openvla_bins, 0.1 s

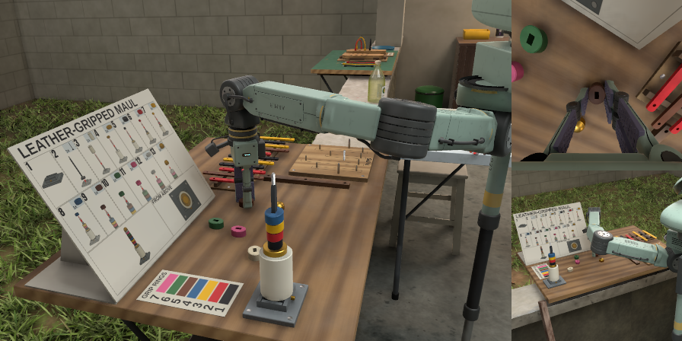R -22 62 1087, 4 93 38, -16 -37 92, 26. Base. Camera 492, -4 -92 -38

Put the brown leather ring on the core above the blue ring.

128 121 124 128 128 128 35 128 128 128
